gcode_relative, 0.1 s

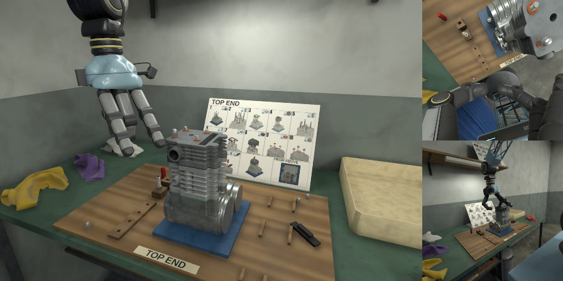R 546 6 264, -2 -7 -100, -40 -91 7, 17, tips 0 -21 158, 30 124 157, 0 19 160, -30 124 157. Base. Camera 204 -407 442, 82 45 -35, 48 -88 -1

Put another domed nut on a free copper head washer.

G91 G1 X-9.7 Y19.7 Z-5.7 A-0.1 B-0.1 C8.4 S16.7
